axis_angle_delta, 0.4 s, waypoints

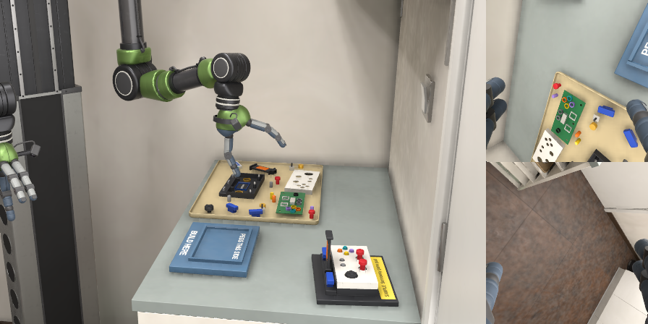R 310 -221 1003, 58 0 -82, 82 0 58, 126, tips 0 -75 146, 12 74 147, -12 74 147. L 465 341 1038, 39 41 -82, -46 -68 -56, 121, tips 0 70 146, 12 -68 147, -12 -68 147. Base. Camera 1600 -653 1534, -73 61 -32, 64 77 0

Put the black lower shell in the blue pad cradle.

right position: 0.0 0.0 0.0; index: 0.0 0.0 0.0; middle: 0.0 0.0 0.0
left position: -4.9 6.5 -0.9; rotation: -0.23 -0.04 0.97 37.4; thumb: 0.0 0.0 0.0; index: 0.0 0.0 0.0; middle: 0.0 0.0 0.0
